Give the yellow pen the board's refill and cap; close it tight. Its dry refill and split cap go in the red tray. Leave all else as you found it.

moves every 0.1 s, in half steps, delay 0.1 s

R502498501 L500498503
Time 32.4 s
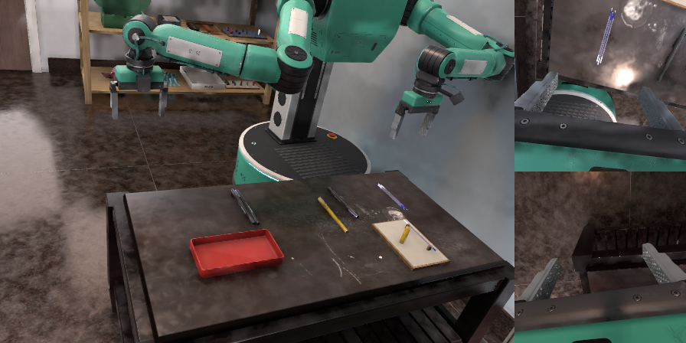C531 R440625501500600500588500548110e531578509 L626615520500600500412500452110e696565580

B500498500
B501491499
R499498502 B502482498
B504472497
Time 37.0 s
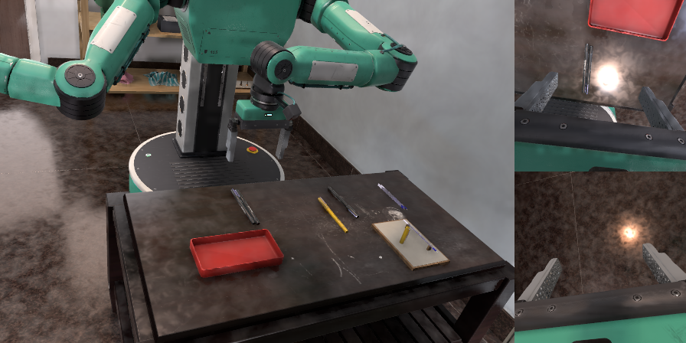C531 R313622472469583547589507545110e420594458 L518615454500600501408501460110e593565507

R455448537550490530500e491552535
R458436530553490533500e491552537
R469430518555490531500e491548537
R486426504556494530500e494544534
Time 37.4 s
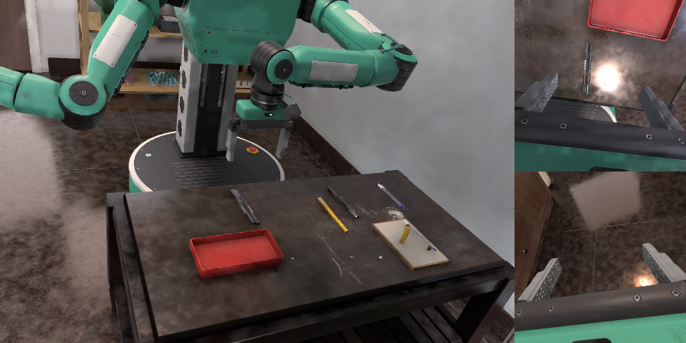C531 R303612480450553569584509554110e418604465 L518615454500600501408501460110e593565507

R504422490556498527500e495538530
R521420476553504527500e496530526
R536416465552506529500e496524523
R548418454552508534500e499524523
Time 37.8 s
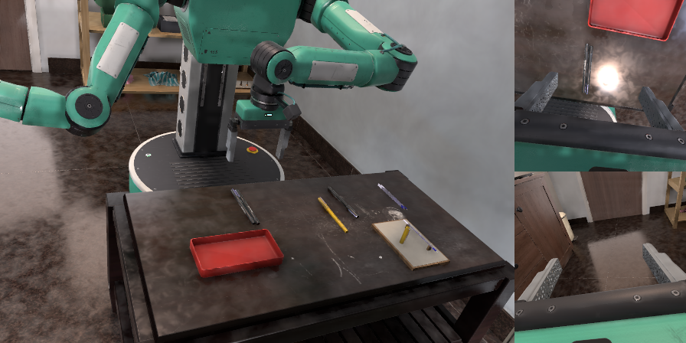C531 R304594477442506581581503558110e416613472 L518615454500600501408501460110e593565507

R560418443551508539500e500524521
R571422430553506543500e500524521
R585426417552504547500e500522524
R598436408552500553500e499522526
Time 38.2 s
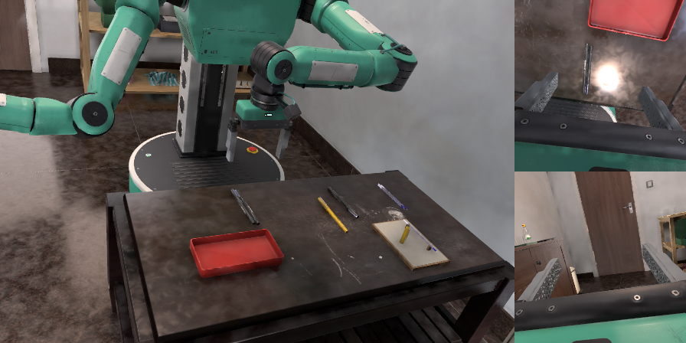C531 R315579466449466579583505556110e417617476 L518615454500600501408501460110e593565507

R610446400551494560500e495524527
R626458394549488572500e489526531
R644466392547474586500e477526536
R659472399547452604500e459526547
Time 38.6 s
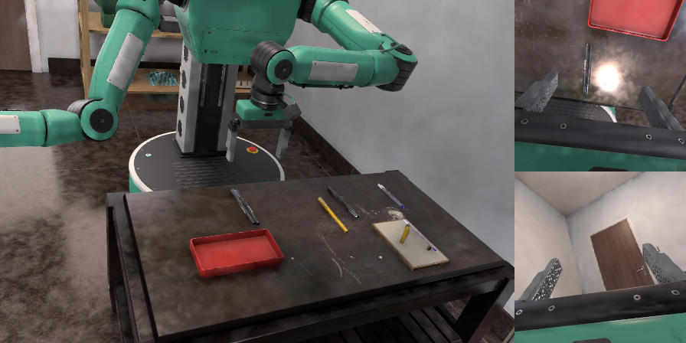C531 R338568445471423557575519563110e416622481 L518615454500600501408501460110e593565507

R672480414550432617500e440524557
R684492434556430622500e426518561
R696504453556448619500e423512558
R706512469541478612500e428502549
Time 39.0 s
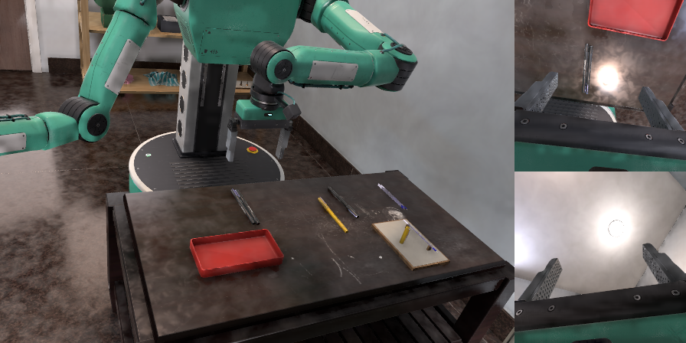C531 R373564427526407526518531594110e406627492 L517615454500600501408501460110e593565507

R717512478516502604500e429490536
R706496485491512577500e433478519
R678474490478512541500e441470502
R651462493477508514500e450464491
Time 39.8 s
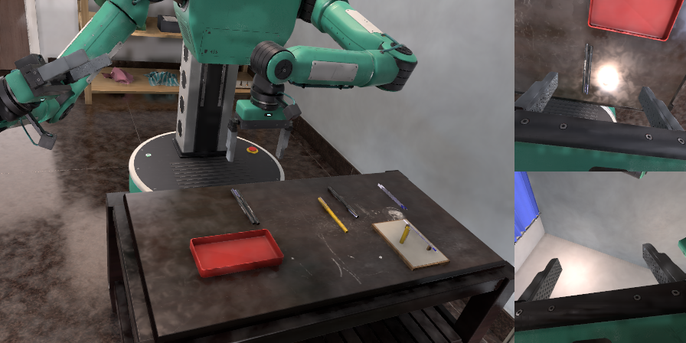C531 R446561421583448519499533594110e383619498 L518615454500600501408501460110e593565507

R627538530495512506500e457458492
R620560538498512511500e457458495
R607578545503514515500e460456494
R596594551504516520500e459454496
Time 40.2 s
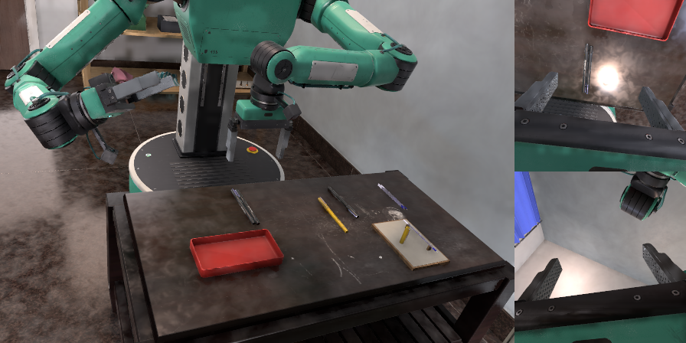C531 R476571428588454513505536593110e373608496 L518615454500600501408501460110e593565507

R584610559505516525500e460454497
R566616549511522530500e461452496
R541594511522530532500e466454497
R513560464535538530500e473460495
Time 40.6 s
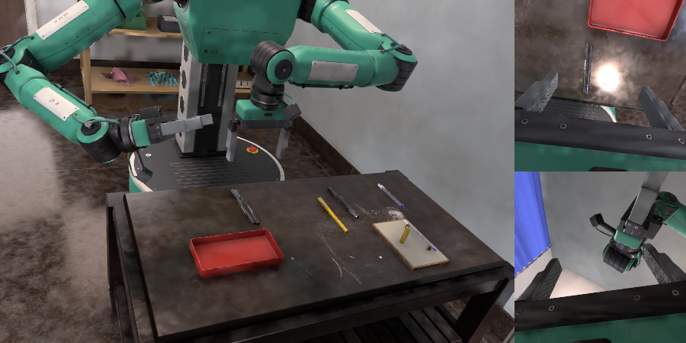C531 R491591437594467501511533594110e367602496 L518615454500600501408501460110e593565507

R494534431542544525500e481466494
R479526424545544521500e484472494
R469526429548542521500
R464534440547540522500
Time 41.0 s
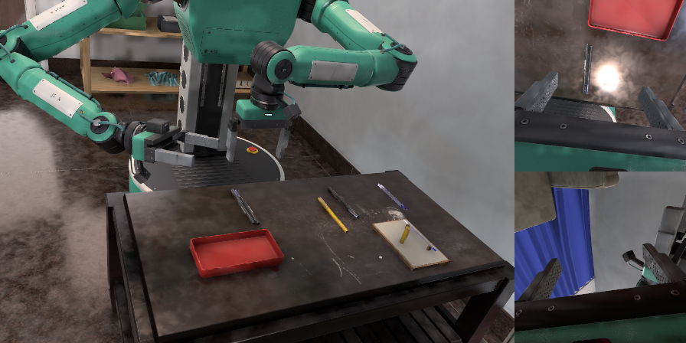C531 R491602426594490467534510594110e362595495 L518615454500600501408501460110e593565507

R460540455547538522500
R455546469549536523500e490476496
R452550482547532525500e490476496
R450552497546530526500
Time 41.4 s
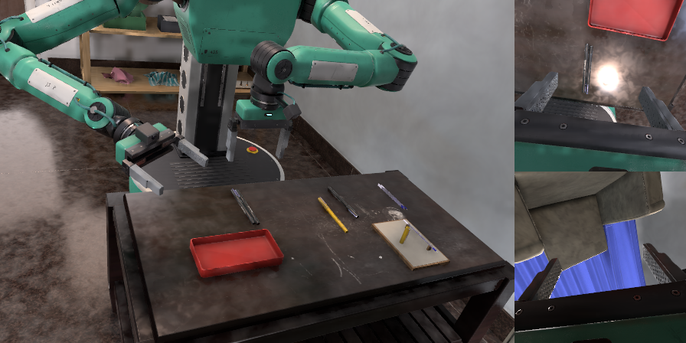C531 R483611415581520445558486580110e359590495 L518615454500600501408501460110e593565507

R448552511546528526500
R446550522545526528500e489480498
R443548533543522527500e493484499
R443544541543520527500e493486499
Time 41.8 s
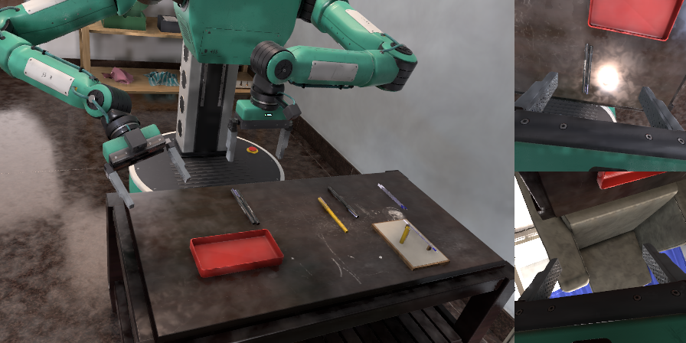C531 R472622416562553442576476560110e357585494 L518615454500600501408501460110e593565507

R444538549542520528500e494484498
R444532555539518528500e497486497
R445526561538514530500e494484498
R446520562536512529500e497488497
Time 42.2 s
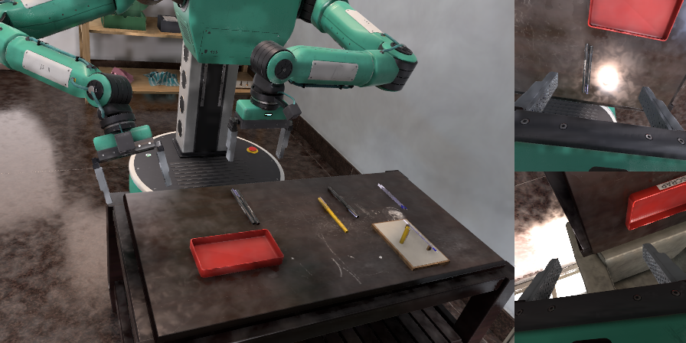C531 R458632427538582457590478539110e355580494 L518615454500600501408501460110e593565507

R449512562535510527500e497490497
R451504560533508526500e497492497
R456494557529506525500e500496497
R465484549524504521500e504500495
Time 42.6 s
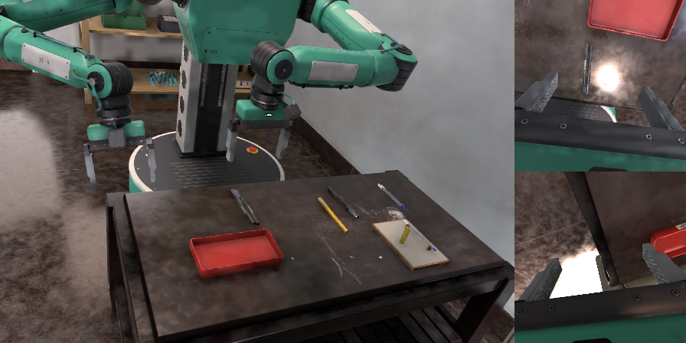C531 R449634438521594474595487530110e354578494 L518615454500600501408501460110e593565507

R475474542521500518500e507502492
R484464531518498516500e509504487
R492458522514496512500e513510485
R498454517511494509500e515516486
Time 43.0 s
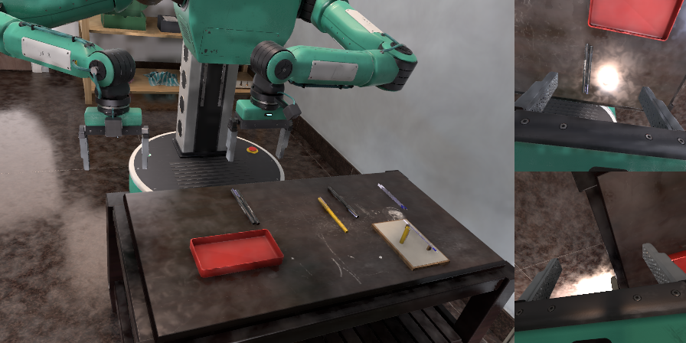C531 R442630447507599489596496527110e354577493 L518615454500600501408501460110e593565507

R501452514510492506500e516512485
R505452510507492504500e517510483
R505456507505492504500e517512483
R503458505505492504500e517512483
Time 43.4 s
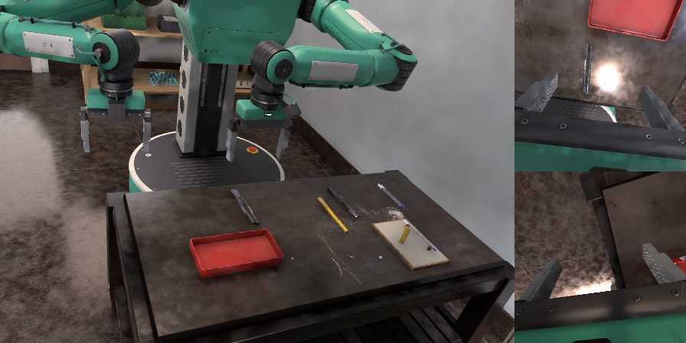C531 R442620450503600496595499532110e357579490 L518615454500600501408501460110e593565507

R502462507503492503500e515510486
R503468505503494503500e510508488
R503472505502494501500e511506491
R502478504503496500500e509506492
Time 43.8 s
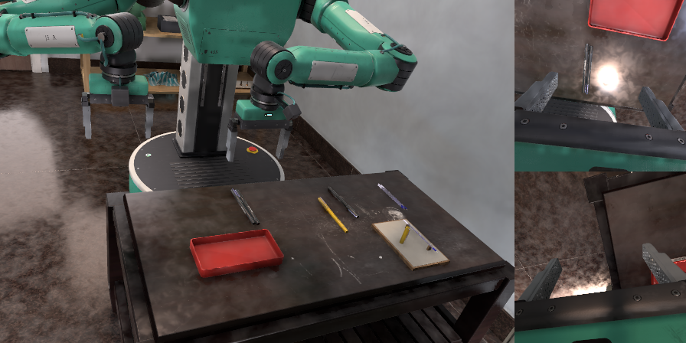C531 R442612451500600499593500537110e360580487 L518615454500600501408501460110e593565507

R502484504502496501500
R500488503
hold
hold
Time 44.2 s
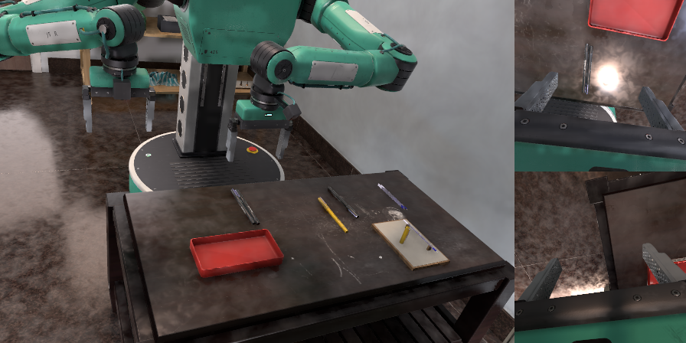C531 R443609451500600500592500540110e361581486 L518615454500600501408501460110e593565507

R502498501
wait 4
R500496503
hold
R500496503
hold
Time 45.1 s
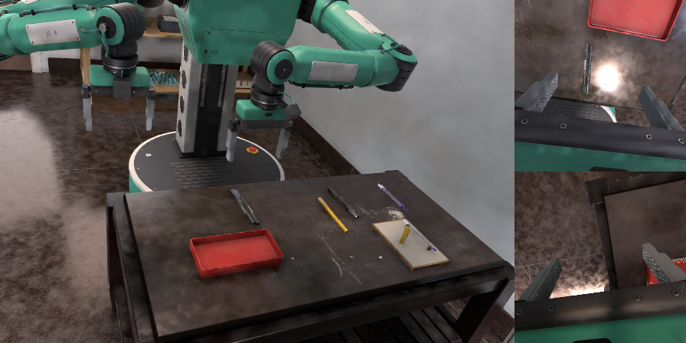C531 R442609451500600500592500540110e360581486 L518615454500600501408501460110e593565507

hold
L512498508500500500460
R503498503500500500460 L527498518500498500460
R515500505500500500460e508500491 L551500533500496500460
R530504508500500500460e518498479 L571500546500496500460
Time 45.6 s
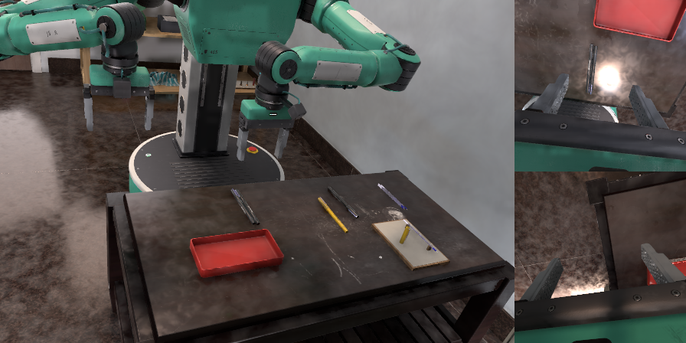C531 R443609452500600500592500540095e361581486 L521615456501600501408501460072e595565508

R558512516500500500460e534500461 L595502558500496500500
R582518521500500500470e553504445 L605502565500496500500
R605522525e573504431 L610502569500494500500
R620526527e588498423 L611500570502494501500
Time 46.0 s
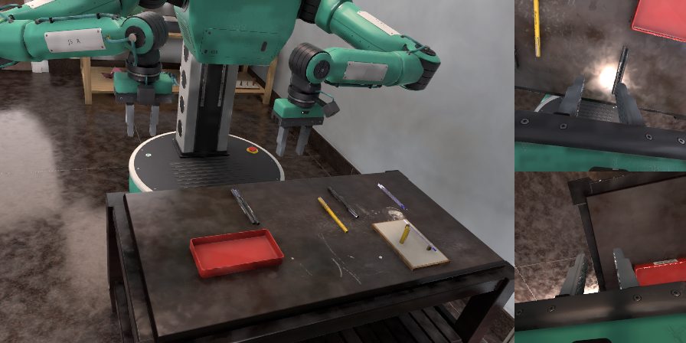C531 R456612455500600500592500540036e367581479 L541616468501600500410500457043e613566520

R628528529e603498420 L613502571502494501500
R627528530e611504429 L611502570500494500500
R627528530e615514441 L611500570500494500500
R625526529e621510449 L610500569500494500500
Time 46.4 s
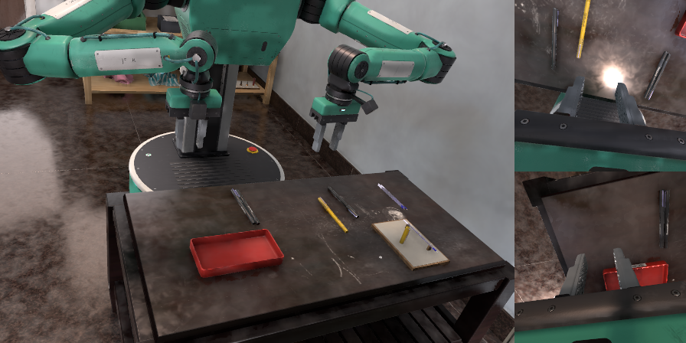C531 R482618461499600500592501540036e388581463 L564616483500600499412500453043e631566541

R627526530e625516460 L611502570501494498500
R624528528 L610502569501494498500
R624530528 L610502569
R627528528 L610502569500496500500
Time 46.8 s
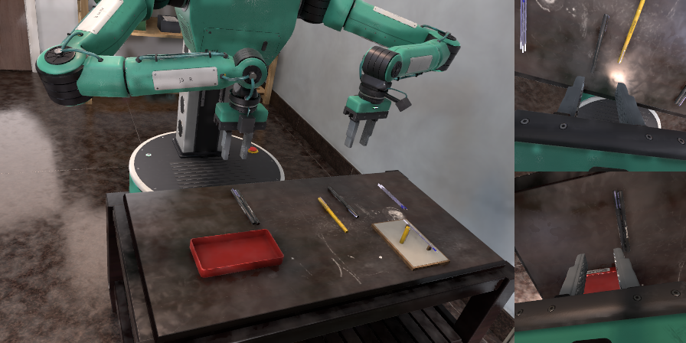C531 R509624467499600500592501540036e415585455 L587617498500600500414500449043e643563567

R625526529 L610500569500494500500
R625528529 L607500569500494500500
R624528528e620514517 L597502562501494498500
R624528528e619506521 L583500551
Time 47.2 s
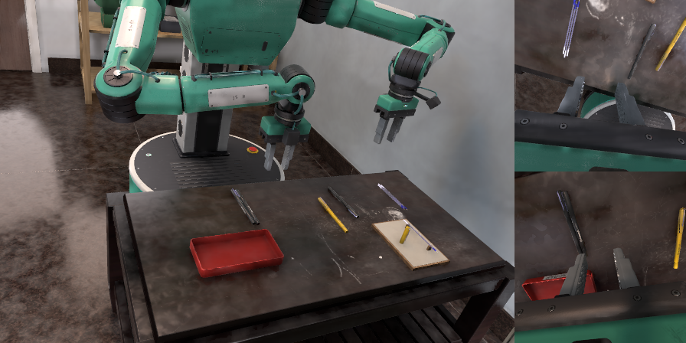C531 R536631474499600500592501540036e442590456 L609617513500600499416499446043e648558594

R625528526 L558500537501496498500
R622528526 L536498523
R611526524 L515498510
R595522521 L503498503500500500500
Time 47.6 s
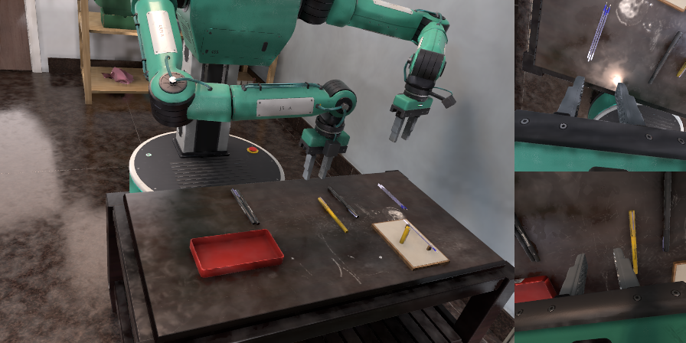C531 R564637480499600500592501540036e473591465 L621618520500600500417500444043e648555608

R568514516
R540508508
R516504503 L497496500
hold
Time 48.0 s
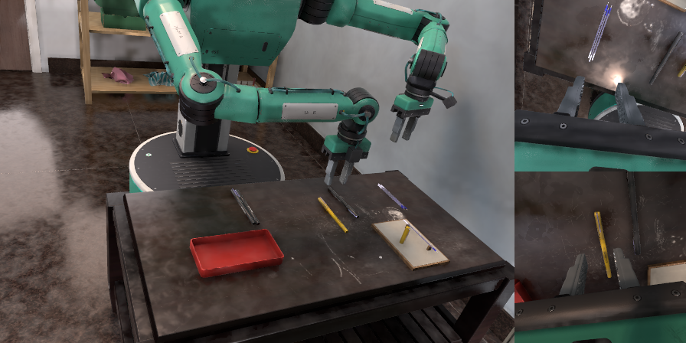C531 R574640483499600500592501540036e482591469 L621618520500600500417500444043e648555608

hold
hold
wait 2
R496498499 L497496500
hold
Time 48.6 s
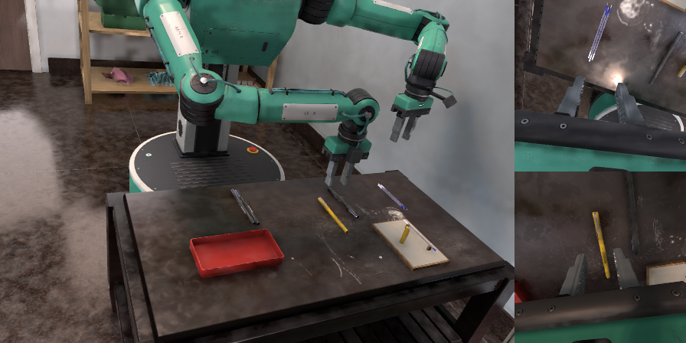C531 R574640483500600500592500540036e482591470 L621618520500600500417500444043e648555608

hold
hold
R501510496500500500490
R502526491
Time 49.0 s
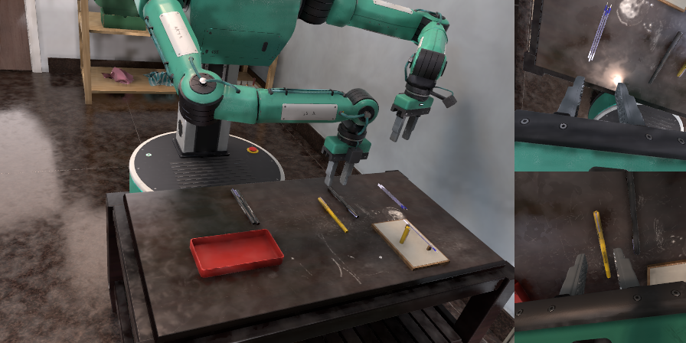C531 R574640483500600500592500540036e482591469 L620618520500600500417500444043e648555608

R505548485498498499500e503510508
R507564480e505514512
R506566481e507518517
R503558487e507520517
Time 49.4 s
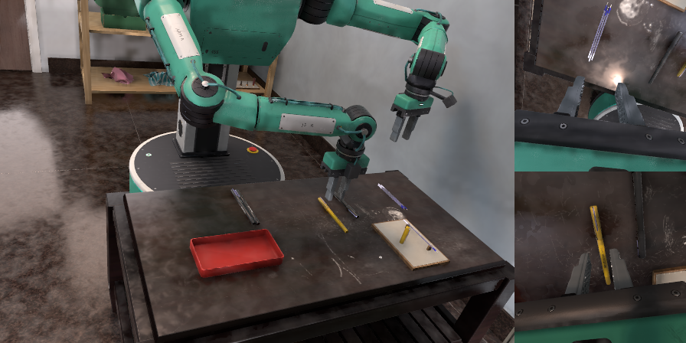C531 R576651479500600500591500541026e482593471 L620618519500600500417500444043e648555608

R501544496e504516514
R500530497
R500514500
hold
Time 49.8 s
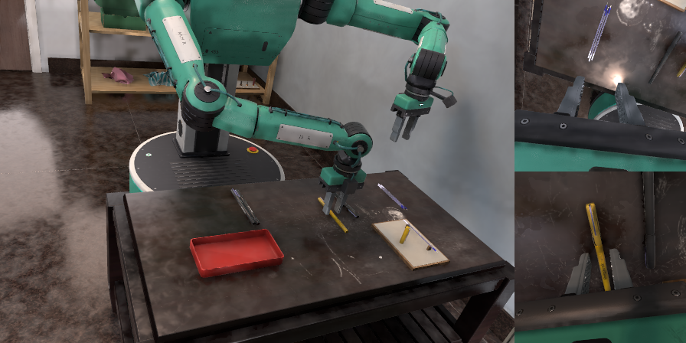C531 R576660478500600500591500541026e483596474 L620618519500600500417500444043e648555608

R499498502
hold
hold
R499502502
R499506502
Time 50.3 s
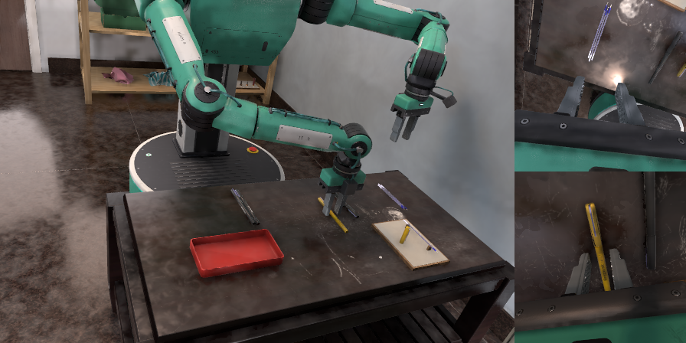C531 R576660478500600500591500541026e483597474 L620618519500600500417500444043e648555608

R497508500
R497506500
R497506500
R499498502
hold
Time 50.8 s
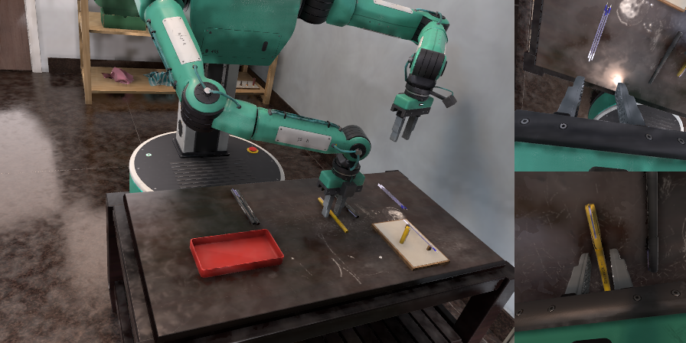C531 R576662478501600500591500541026e483597475 L620618520500600500417500444043e648555608

hold
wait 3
R497496500503498500500
R497496500503498500474
hold
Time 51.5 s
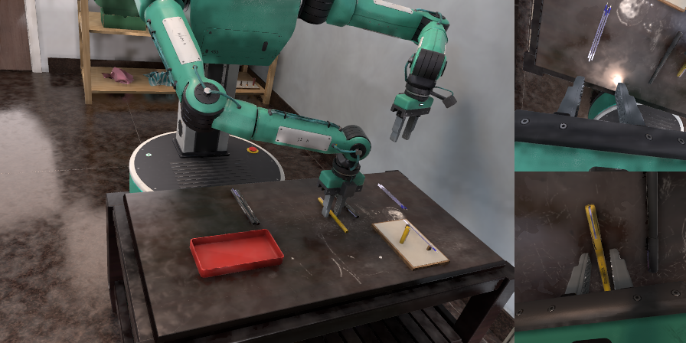C531 R576661478500600500591500541026e483597475 L620618519500600500417500444043e648555608

hold
hold
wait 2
R500486500
R499470502
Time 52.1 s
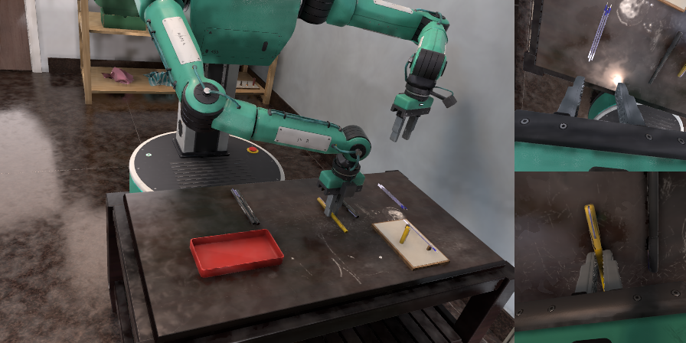C531 R576661478500600501591499541009e483597474 L620618519500600500417500444043e648555608

R496442502503504500500
R492424501510510498500
R482420503525524492500
R472430505540536487500
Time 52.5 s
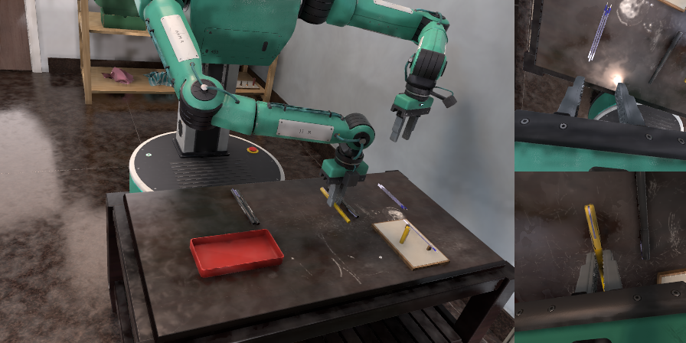C531 R576651478501600504592498538009e481595472 L621618520500600500417500444043e648555608

R466448505550546485500e431532485
R465464507554548483500
R465474507556548485500
R465478507554548486500
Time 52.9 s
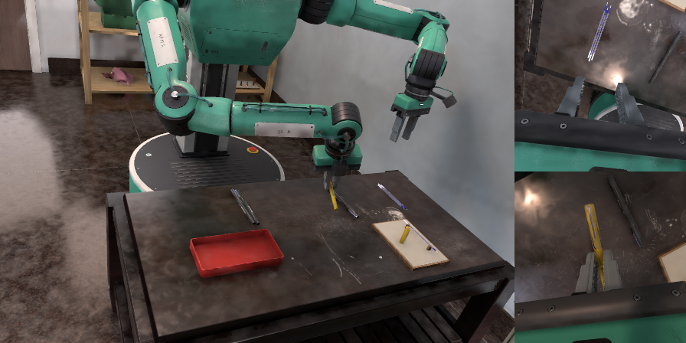C531 R569639479516593533598481506009e468601468 L620618519500600500417500444043e648555608

R465482507554548486500
R465484507553548488500 L497498500
R467488508556548490500 L487498497497502497500
R468490507556546493500 L474498491494504498500
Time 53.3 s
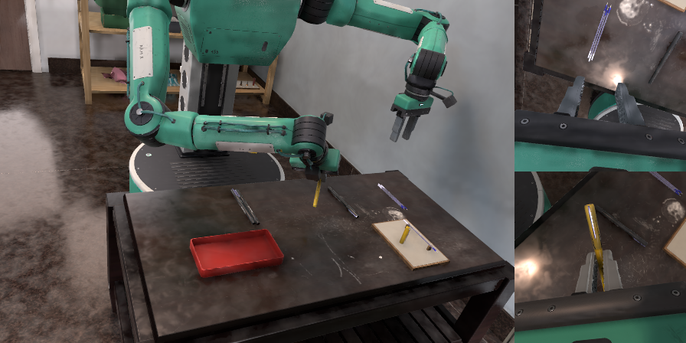C531 R562635480540573556591478464009e452613473 L620618519500600500417500444043e648555608

R468492507556546493500 L452498479488506495500
R471494506555546495500 L430498471482508493500
R471496506556544496500 L406498461475510492500
R472498505557544499500 L393498455471512491500
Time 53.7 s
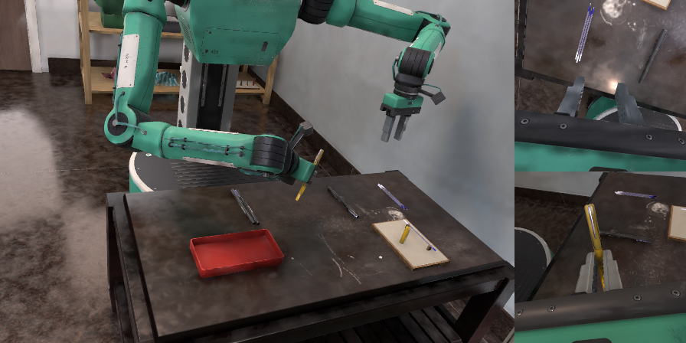C531 R556633481563546563572496431009e437626484 L611618515503600492415499448043e648557604

R472498508558544500500 L389498451469514489500
R472500508558544500500e443540575 L384498450469514489500e490534404
R474500506557542499500 L386496452471514488500
R472500505557542499500 L386496452471514488500
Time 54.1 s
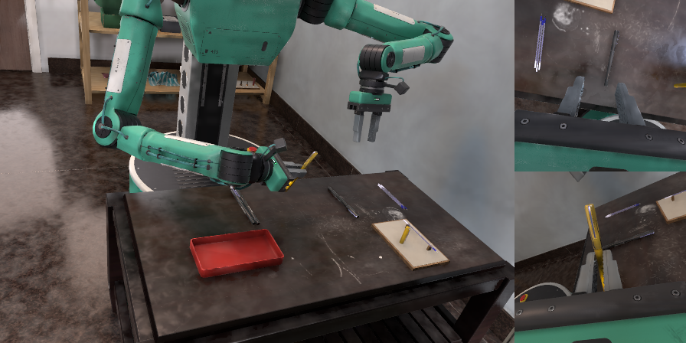C531 R550633482582521554547530417009e425635499 L589618505509595471410496457043e647563588

R474498506557542499500 L386500452469514489500
R475498505552540500500 L384502450469514489500
R480498504538530499500 L390504447471512488500
R489500504524518500500 L395508444471512488500
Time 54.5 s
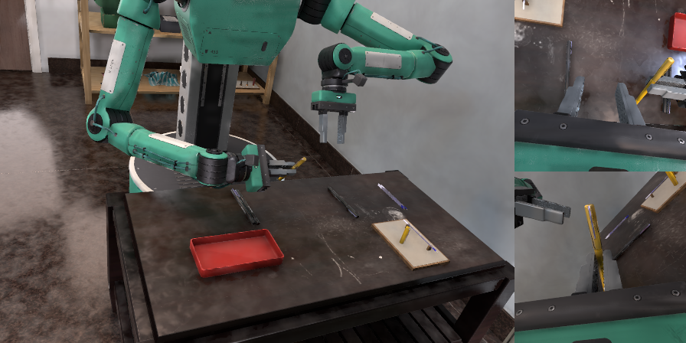C531 R545633482595504532523562425009e415641516 L566618494514586450406496467043e640574563

R496498502511508499500 L408514447474510488500
L426514454478508489500
R499498502 L448510468485506493500
R499500502500500500500 L470506482491504495500
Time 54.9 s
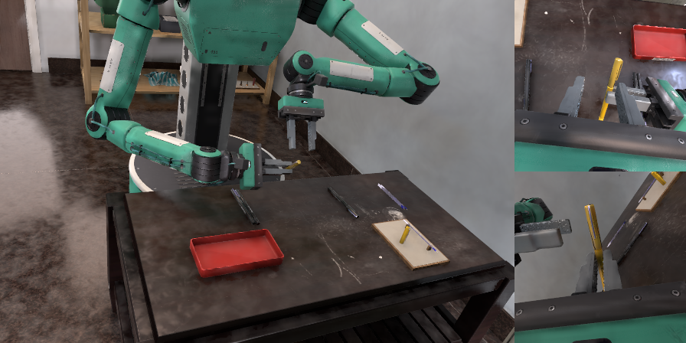C531 R543633482597500524517571431009e413642521 L547621482517574435403499474043e626584543

L488500492
L496500499
hold
hold
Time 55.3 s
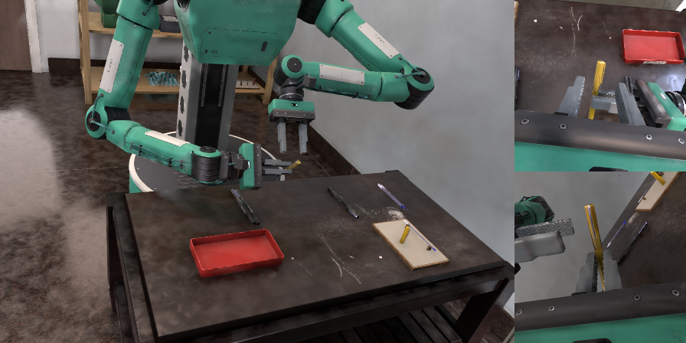C531 R543633482597500524517571431009e413642521 L543621480518571432403500476043e622585539

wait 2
R500498503 L502498501
R503498503
L502498501
hold
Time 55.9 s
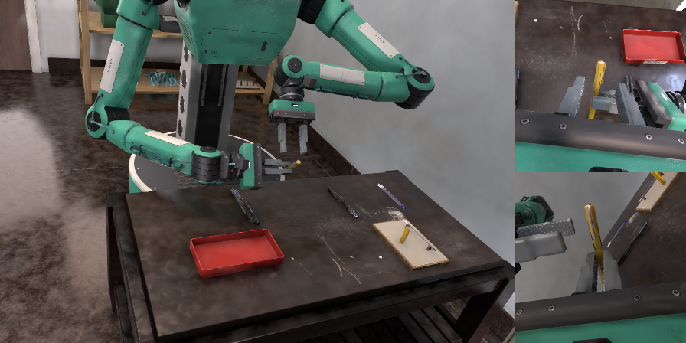C531 R543633483597500524517571431009e413642521 L543622480517571432403500476043e623585539

R499498502
hold
L501502498500500500486
L502510494
L506518487
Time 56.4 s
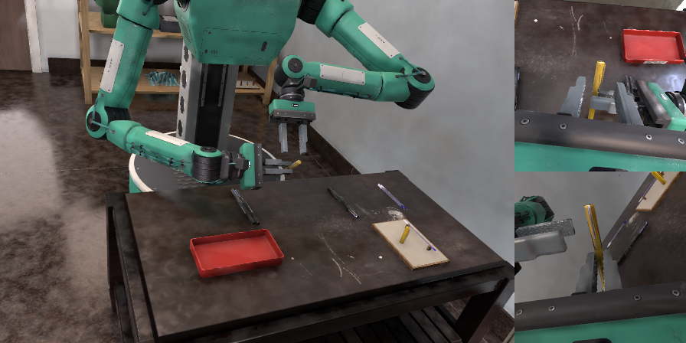C531 R543633483597500524517571431009e413642521 L543622479517571432403500476029e623585539

L508526478497500500500
L508526475
L506520481e501496498
L502510489e501492496
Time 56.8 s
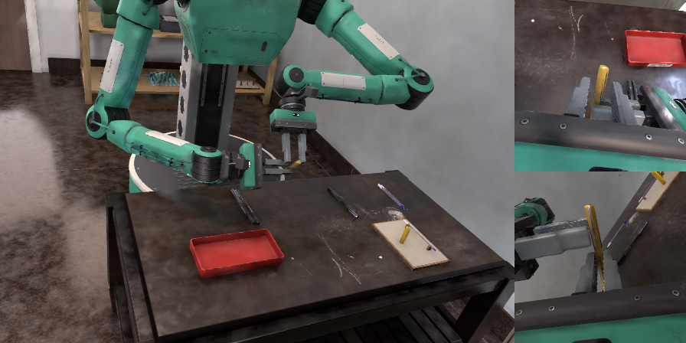C531 R543633483597500524517571431009e413642521 L545627475517570431403500476029e623586541

hold
L500500500
L499500502500500500472
hold
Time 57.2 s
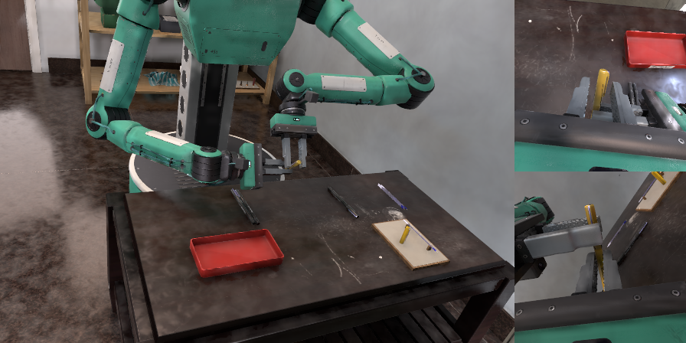C531 R543633483597500524517571431009e413642521 L545629474517570431403500476029e623585540

hold
hold
hold
hold
L503492497
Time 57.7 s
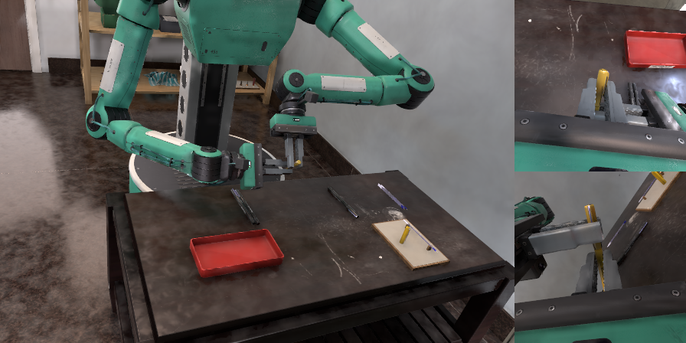C531 R543633483597500524517571431009e413642521 L545629474517570431403500476012e623585540

L504486493
L506478484
L504476480
L508466470
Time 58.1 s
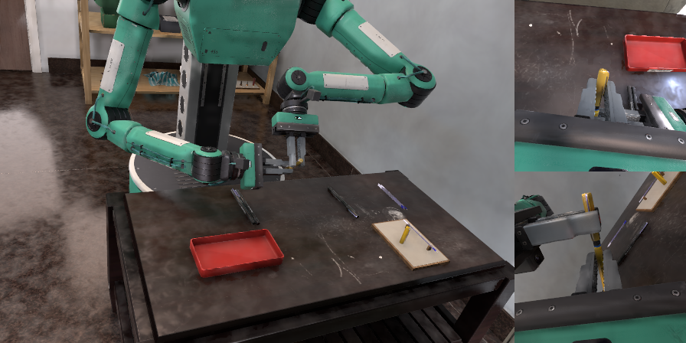C531 R544633483597500524517571431009e413642521 L546626471517570431403500476012e623584539

L508460460502496501500
L503466444507484514500
L495482435512468526500
L491496428515456534500
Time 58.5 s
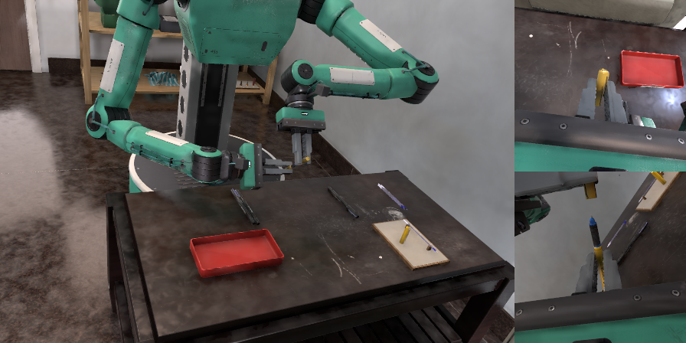C531 R543633483597500524517571431009e413642521 L547619462518574435405494468012e622580536

L487504426517448538500
L485508426519444540500
L479512429519444540500
L474518438518442537500
